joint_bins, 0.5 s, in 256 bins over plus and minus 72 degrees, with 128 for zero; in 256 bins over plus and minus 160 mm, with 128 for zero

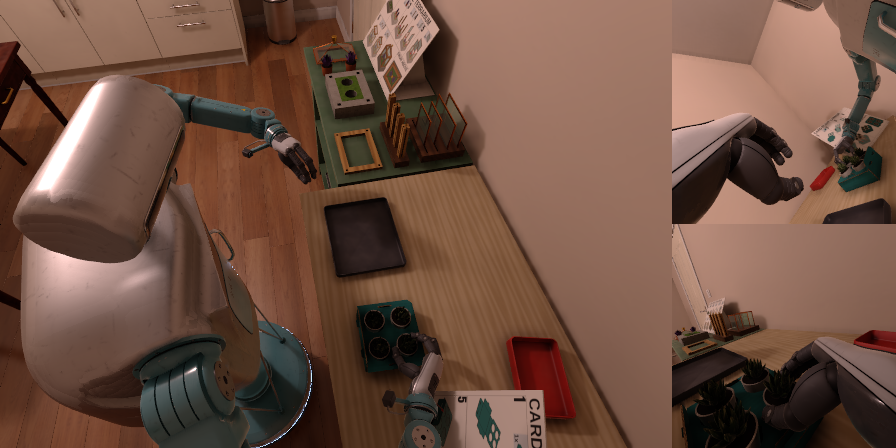R joints 15 65 -36 98 141 -26 -31, 448 -247 59, -2 81 -58, 98 12 14, 39, tips 15 19 124, 21 69 125, 4 77 126. L joints 14 74 -28 111 -9 48 71, 391 204 203, 21 -79 -58, -15 55 -82, 30, tips 15 -25 124, 21 -69 126, 4 -69 125. Torso joints 316. Base. Camera 220 -385 917, 21 50 -84, 91 -42 -2

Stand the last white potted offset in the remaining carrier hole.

128 130 128 131 128 129 130 152 128 119 128 128 138 129 128 135 128 128 128 128 128 128 128 128 79 128 128 128 128 128 128 128 128 128 128 128 128 128
